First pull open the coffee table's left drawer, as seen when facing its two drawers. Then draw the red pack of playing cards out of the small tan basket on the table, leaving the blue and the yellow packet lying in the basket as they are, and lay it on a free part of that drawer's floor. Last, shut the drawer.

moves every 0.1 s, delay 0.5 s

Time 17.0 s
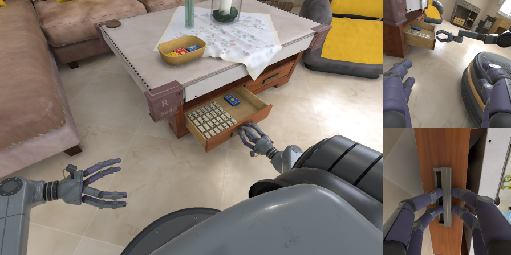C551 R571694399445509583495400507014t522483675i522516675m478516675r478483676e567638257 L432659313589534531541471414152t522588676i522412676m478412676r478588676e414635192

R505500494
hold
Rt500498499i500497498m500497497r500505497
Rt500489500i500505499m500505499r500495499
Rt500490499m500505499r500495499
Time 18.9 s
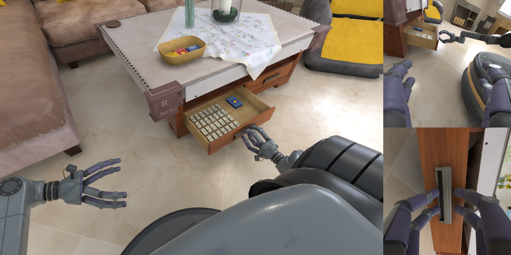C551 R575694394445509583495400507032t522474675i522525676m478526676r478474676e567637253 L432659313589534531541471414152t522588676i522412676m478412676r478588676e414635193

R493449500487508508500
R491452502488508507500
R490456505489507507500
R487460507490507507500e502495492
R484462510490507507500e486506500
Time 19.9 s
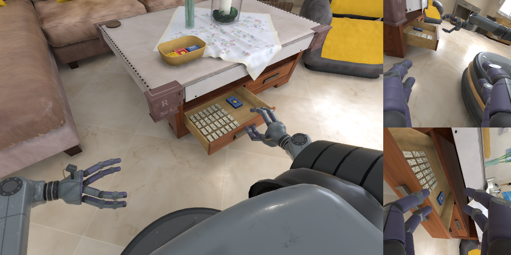C551 R572660391459528587516409537075t522453675i522547676m478547676r478453676e576626229 L432659313589534531541471414152t522588676i522412676m478412676r478588676e414635193

R469462526487509507500
R469463527487508507500
R469463527487508507500
R469463527487509507500
R468464528487509507500
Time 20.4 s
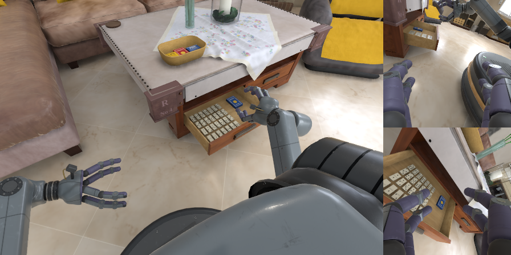C551 R560639401467543584534423553075t522453675i522547676m478547676r478453676e566635241 L432659313589534531541471414152t522588676i522412676m478412676r478588676e414635193

R467467529487508507500
R466471531487507507500
R465474534487507507500
R464478535488508507500
R462482536489508507500
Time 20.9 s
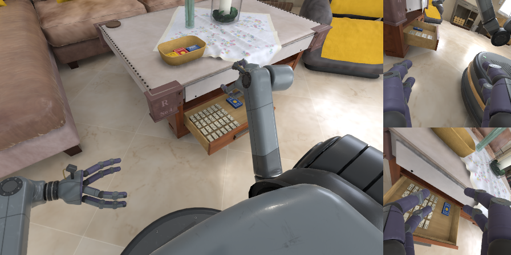C551 R543619416473559576553443563075t522453675i522547676m478547676r478453676e558640276 L432659313589534531541471414152t522588676i522412676m478412676r478588676e414635193

R462487538490507506500
R462491539490506506500
R462495539491506506500
R462499540492505506500
R464502538493505505500
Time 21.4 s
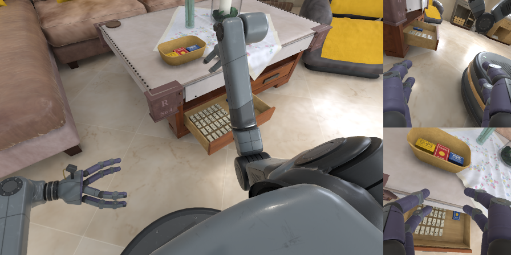C551 R524604433475573563569468565075t522453675i522547676m478547676r478453676e546628312 L432659313589534531541471414152t522588676i522412676m478412676r478588676e414635193

R467503534494504505500
R472503528495503505500
R477503523496503504500
R485502514
R493502505
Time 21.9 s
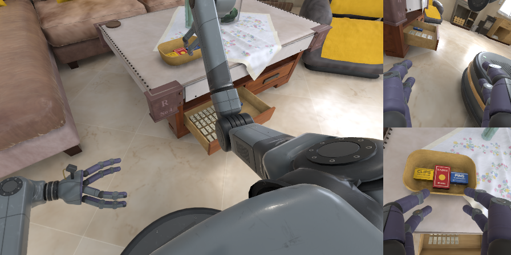C551 R503600455474582551580489559075t522453675i522547676m478547676r478453676e531608334 L432659313589534531541471414152t522588676i522412676m478412676r478588676e414635193

R498502501
hold
hold
R500500500
hold
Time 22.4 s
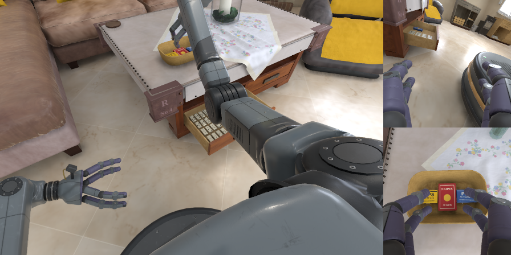C551 R490601468472585543584500555075t522453675i522547676m478547676r478453676e523590343 L432659313589534531541471414152t522588676i522412676m478412676r478588676e414635192

R500505500
R500511500
R500517500
R500520500500501500500
R500520500
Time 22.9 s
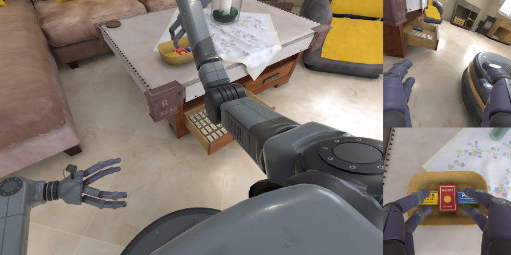C551 R489601469471585544584500555075t522453675i522547676m478547676r478453676e523591343 L432659313589534531541471414152t522588676i522412676m478412676r478588676e414635193

R500520500e506509496
R500517500e505508497
R501514500
R500510500
R500507500
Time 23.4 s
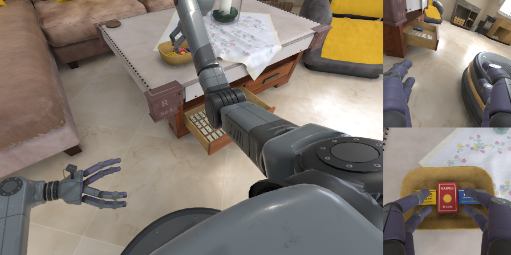C551 R490609469471585545584500554075t522453675i522547676m478547676r478453676e523594341 L432659313589534531541471414152t522588676i522412676m478412676r478588676e414635193

hold
hold
hold
hold
Rt500506500i500494500m500494500r500506500
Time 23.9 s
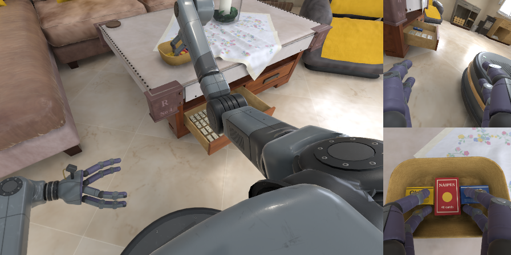C551 R489617469471585545584500554075t522453675i522547676m478547676r478453676e525598340 L432659313589534531541471414152t522588676i522412676m478412676r478588676e414635193

Rt500512500i500488500m500488500r500512500
Rt500512500i500488500
Rt500506500i500494500m500493500r500506500
Rt500503499i500493498m500492498r500508498
R500502500t500510497i500483495m500480495r500520495
Rt500518495i500472491m500469491r500531491
Rt500516495m500469491r500531491
R500501500t500507498i500489497m500472493r500528493
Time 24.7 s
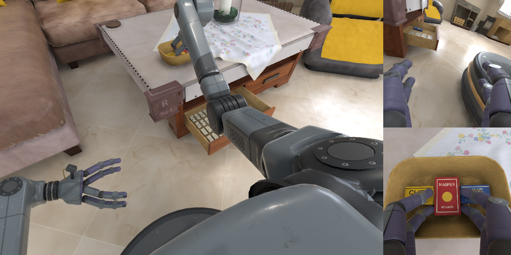C551 R490618469472585545584500554057t522463676i522538676m478540676r478460676e525598340 L432659313589534531541471414152t522588676i522412676m478412676r478588676e414635193

Rt500488505i500519507m500493501r500506501
Rm500492501r500508501
Rm500490501r500509501
Rt500496501m500489500r500511500
Rm500487499r500512499
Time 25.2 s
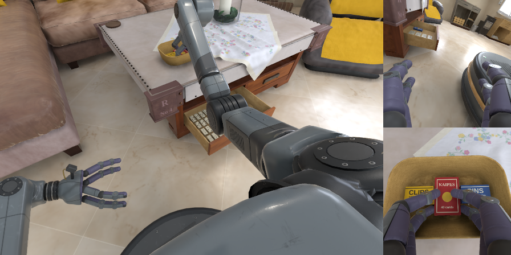C551 R490618469471585545584500554021t522477672i522517670m478539675r478462675e525598339 L432659313589534531541471414152t522588676i522412676m478412676r478588676e414635193

Rm500486498r500514498
Rm500485497r500515497
Rm500484497r500516497
Rm500483496r500517496
Rm500482496r500519496
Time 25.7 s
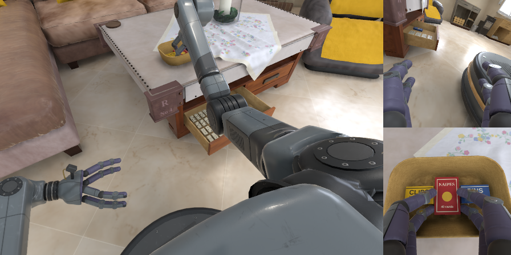C551 R490617469472585545584500554045t522468676i522532676m478539677r478461677e525598340 L432659314589534531541471414152t522588676i522412676m478412676r478588676e414635193

Rm500481496r500520496
R500501500m500480495r500521495
R500497500m500478495r500522495
R500492501m500477494r500523494
R500483501m500476494r500524494
R500477500m500475493r500525493
R500471500m500474493r500526493
R500469500m500473493r500527492
R500469500m500472492r500528492
R500474500m500471492r500529491
R500486500m500470491r500530491
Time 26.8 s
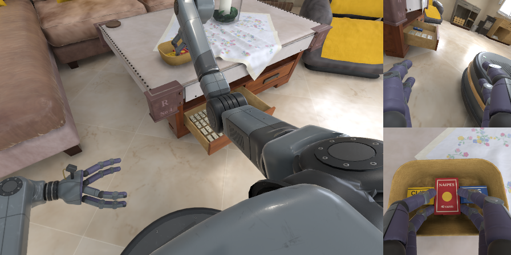C551 R490614469471585544584500554045t522468676i522532676m478539677r478461677e525596340 L432659313589534531541471414152t522588676i522412676m478412676r478588676e414635192

Rm500469491r500531490
R500500500m500468490r500532490
Rm500467489r500533489
Rm500466489r500534489
Rm500465488r500535488
